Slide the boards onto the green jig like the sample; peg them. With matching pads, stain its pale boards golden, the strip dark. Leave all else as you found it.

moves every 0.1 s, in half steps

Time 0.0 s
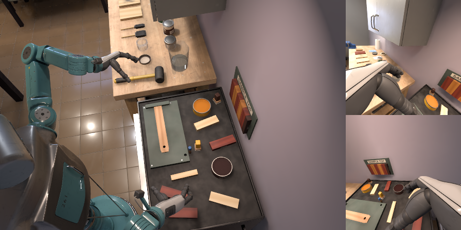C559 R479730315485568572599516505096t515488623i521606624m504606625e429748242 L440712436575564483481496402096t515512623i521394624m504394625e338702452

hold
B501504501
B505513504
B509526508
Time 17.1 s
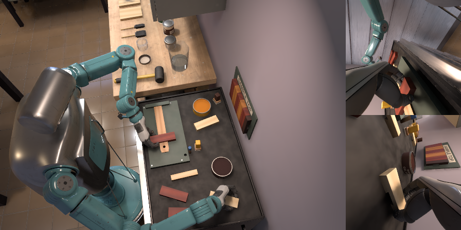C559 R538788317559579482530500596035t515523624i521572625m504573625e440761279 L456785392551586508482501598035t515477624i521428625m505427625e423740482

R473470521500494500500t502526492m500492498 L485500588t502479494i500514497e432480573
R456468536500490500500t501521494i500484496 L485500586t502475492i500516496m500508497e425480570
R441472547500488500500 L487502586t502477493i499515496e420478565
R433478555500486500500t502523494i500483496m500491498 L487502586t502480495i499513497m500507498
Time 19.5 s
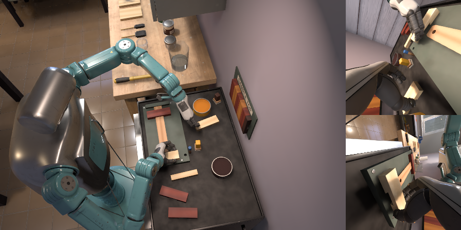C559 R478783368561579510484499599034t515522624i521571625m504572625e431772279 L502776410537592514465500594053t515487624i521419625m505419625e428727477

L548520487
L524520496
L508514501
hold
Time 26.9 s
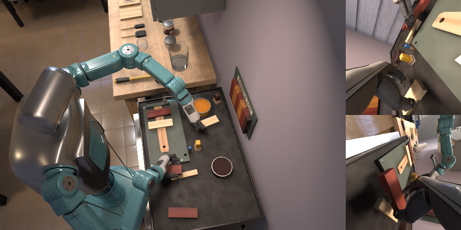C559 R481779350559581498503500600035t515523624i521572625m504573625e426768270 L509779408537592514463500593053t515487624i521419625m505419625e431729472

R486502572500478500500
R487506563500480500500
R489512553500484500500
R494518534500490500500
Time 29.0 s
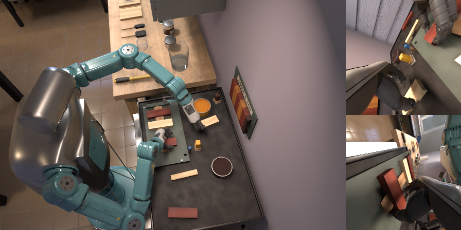C559 R475785388555583509485499599034t515523624i521571625m504572624e438776299 L509780408537592514463500593053t515487624i521419625m505419625e431730472

R490502557t501507498i499495499m500498499e508506553 L500532500
R494502536t500499500i499501500m500501500 L500542500
R497502517t500499500i500502500m500502500 L500538500
R499500504i500501500m500501500 L500526500t501496500i500503500m500502500
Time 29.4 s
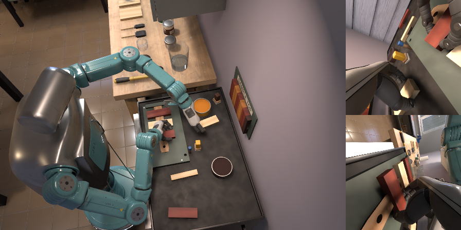C559 R473785397555583509485499599038t514520624i521572625m504574624e439777307 L509787408536592514463500593053t515487624i521419625m505419625e431733471

R502490498i500501500m500501500 L502514500t501490500i500508500m500508500
R504476489t501497500i500505500m500504500 L502508500t500487500i500512500m500512500
R510462466500502500500t501492500i500509500m500507500 Lt500493500i500508500m500508500
R516458440500504498500t501493500m500505500 L498500500t500494498i500504499m500501499
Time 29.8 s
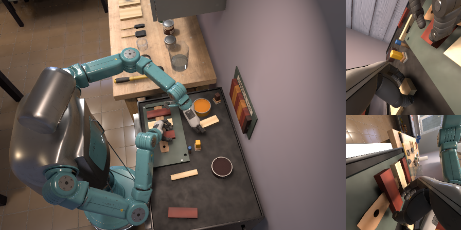C559 R474782395555583509485499599043t515518624i521576625m504576624e440775306 L510789408536592514463500593037t515479625i521427626m505427625e431735470

R521466415500504498500t500496500i500503500m500502500 L498490500t502480495i500511497m500503498
R525478400500506498500m500500501 L495474497t503469490i500518495m500508497
R526488394500506498500m500500501 L483452485500502500500t503469490i500520494m500510497e501468506
R528496393498506498500i500499500 L466438470500504500500t502475493i499518496e499458508
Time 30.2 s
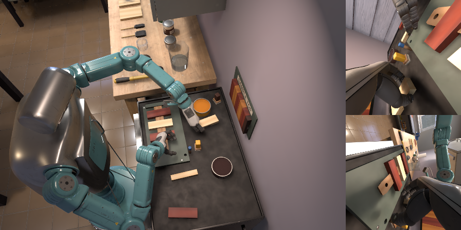C559 R479775373556582507490499599053t515513624i521581625m504580625e438771289 L508784407536592514464500593034t515476624i521428625m505427625e431731471

R527502391498508498500 L447440453500506500500t502478494i499516496m500509498e499462506
R527504391500508498500t500501500 L434450441500508500500m500508498e498468502
R526506394500506498500e447480420 L425460436500510500500i500515496e502472498
R526508394500506498500 L422468431500510500500t503474492i500517495m500509497
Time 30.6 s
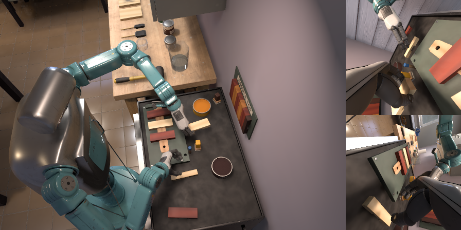C559 R485775350558582504494499600052t515513624i521580625m504580625e428766270 L495773395537592512469500595034t515477624i521428625m504427625e431724472

R528510393500508498500 L420478431500510502500t503471491i499519495m500510497
R527510391498508498500 L420482429500510502500t504468489i499521494m500511497
R525510392498506498500 L420490429500510500500
R526510394500506498500 L420498429500510500500
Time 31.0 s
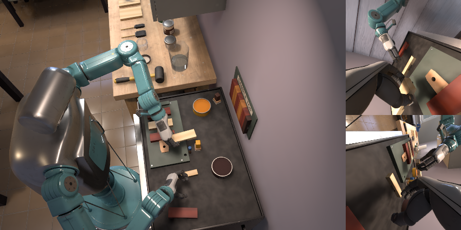C559 R491778327559581500499500600052t515513624i521580625m504580625e416759256 L477769380538592510476500597034t515477624i521428625m504428625e433721468

R525508402500506498500 L420512431500510500500t503468489e517498460
R521508415500506498500 L425526436500510502500
R515506438 L442546449498508502500
R509504462 L461558466498506500500t502471491i500519495m500510497
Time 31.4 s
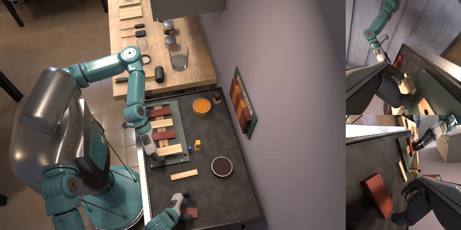C559 R495779308560580499503500600052t515513624i521580625m504580625e409752250 L462775366538592507482500598034t516477624i521428625m504428625e437724459

R505500483498502500500 L481552483t502478494i500514497m500507498
L493536493
L498518500t502479494
hold
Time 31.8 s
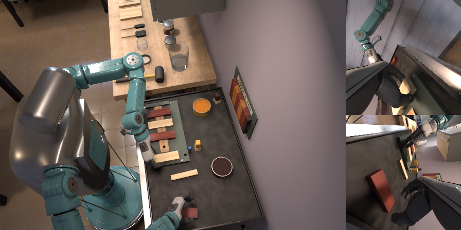C559 R496779306560580497504500600052t515513624i521580625m504580625e408751249 L459783364538592506484500599034t516477624i521428625m504428625e437730457

L500500500
Lt501478494i499515496
hold
L500504502502500498500
L501508504501500494500
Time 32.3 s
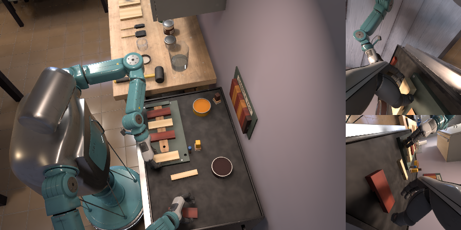C559 R496779306560580497504501600052t515513624i521580625m504580625e408751249 L459783364539592506484500599034t515477624i520428625m504428625e437730457

L499512508501502494500
R500502500 L499512514501502494500
R500510500e499512504 L496508523499500496500
R500520502 L493502530
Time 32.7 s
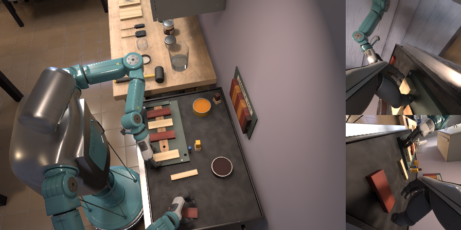C559 R496780306560580497504501600052t515513624i521580625m504580625e408752250 L459785367543590506484501599034t515477624i520428625m504428625e436732460

R500532502 L494502536
R500542500502500500500 L495502538t501482495i500512497m500506498
R500538500 L494500536t500494499i500504499m500502499
R500526500t500503500i500497500m500497500 L495500529t500501500i500499500m500499500e488488524
